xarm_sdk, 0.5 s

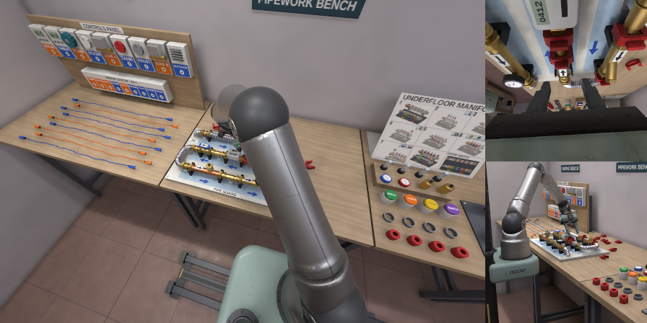R 481 241 121, 2 -63 -77, 100 2 0, 52. Base. Camera 3 171 707, 57 16 -81, 27 -96 0
arm.set_servo_cartesian([481.3, 241.1, 121.2, 179.8, 39.3, 91.1])
arm.set_gripper_position(399)
base.move(0.0, 0.0, 0.0)

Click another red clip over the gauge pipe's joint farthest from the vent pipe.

arm.set_servo_cartesian([521.6, 124.8, 131.0, 180.2, 34.5, 101.8])
